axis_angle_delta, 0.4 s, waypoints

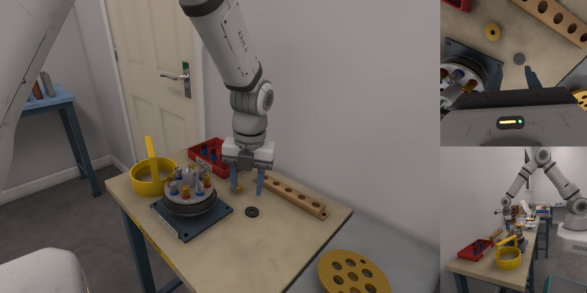R 531 171 878, 0 0 -100, 66 -75 -1, 48. Base. Camera 227 -193 1243, 47 74 -47, 84 -54 -1

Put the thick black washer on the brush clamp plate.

position: 1.3 -1.0 -6.4; rotation: -0.01 -0.18 -0.98 1.2
